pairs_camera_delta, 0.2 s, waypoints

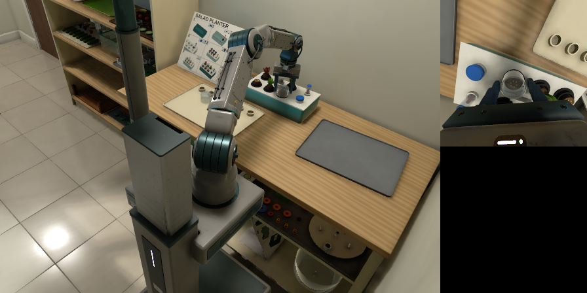R 285 -258 1525, -4 76 65, -98 -17 14, 59. Base. Camera 906, 4 -75 -66

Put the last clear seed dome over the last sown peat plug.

position x=-30 y=-45 z=-32 rotation rx=-0.2 ry=+0.0 rz=+0.1 grip=+5 | base forward=+0 left=+0 turn_left=+0.0
